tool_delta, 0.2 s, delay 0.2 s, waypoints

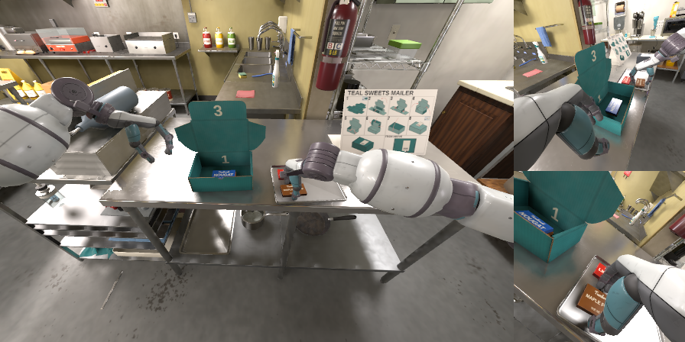R 135 525 489, 0 100 1, -10 -1 99, 62, tips 20 16 153, 30 98 155, 6 99 154. L -336 378 511, 31 91 -29, -68 0 -73, 41, tips 21 -27 154, 29 -88 155, 6 -89 154. Base. Head 0 42. Camera 549, 0 67 74, 100 0 0

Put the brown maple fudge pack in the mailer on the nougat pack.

R500501502499499500478t501504500i500492500m500493500 L500499500500500500499t500500499i500500500m500501500 B500500500
